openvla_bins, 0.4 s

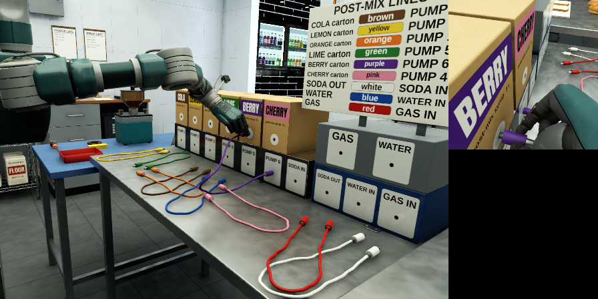R 70 -61 1168, 44 74 50, 58 20 -79, 2, tips 15 35 124, 16 59 126, 7 45 63, -10 43 56, -22 42 51. Base. Camera 1195, 3 -97 -23

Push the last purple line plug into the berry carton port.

131 126 132 128 138 129 0 128 128 128 129 127 127 128 128 128 128 128 128 128 128 128 128 128 128
